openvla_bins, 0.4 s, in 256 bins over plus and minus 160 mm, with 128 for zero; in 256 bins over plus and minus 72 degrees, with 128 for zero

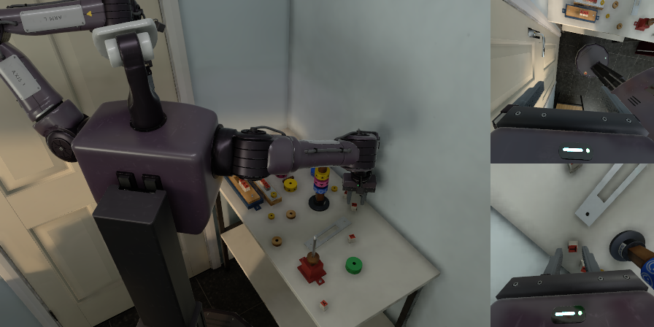R 405 137 1538, 5 73 69, -99 -6 13, 38. L -293 -227 1194, 5 73 69, 56 55 -62, 110. Base. Camera 1227, -5 -72 -69

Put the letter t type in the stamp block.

128 133 131 128 130 131 88 128 128 128 128 128 128 255 128 128 128
